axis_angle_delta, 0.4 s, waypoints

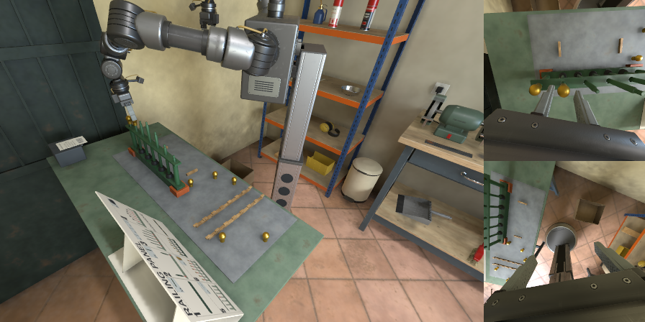R 362 -138 506, 0 0 -100, 0 -100 0, 110. L 603 213 242, -11 -10 -99, -67 74 -1, 38. Base. Camera -37 1026 710, 14 -79 -60, -98 -21 6

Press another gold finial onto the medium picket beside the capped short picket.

right position: -0.1 -0.1 0.1
left position: -7.0 -1.9 2.9; rotation: -0.01 -0.14 -0.99 28.9
base: -0.1 0.0 0.0
